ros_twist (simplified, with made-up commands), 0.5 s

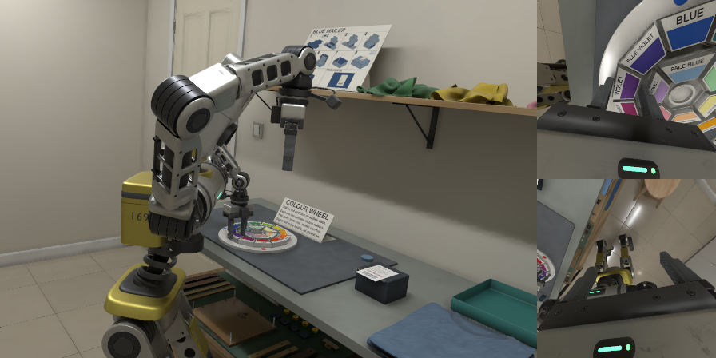R 283 -189 450, 0 0 -100, 0 -100 0, 110. L 127 453 45, 0 0 -100, 74 67 0, 46. Base. Camera 272 -1117 598, -3 98 -20, 99 5 9

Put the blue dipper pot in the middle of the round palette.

right_twist: {linear: {x: 0.000, y: 0.000, z: 0.000}, angular: {x: 0.00, y: 0.00, z: 0.00}}
right_gripper: {position: 0.110}
left_twist: {linear: {x: -0.053, y: 0.076, z: 0.060}, angular: {x: 0.02, y: 0.02, z: 0.40}}
left_gripper: {position: 0.056}
cmd_vel: {linear: {x: 0.000, y: 0.000}, angular: {z: 0.000}}
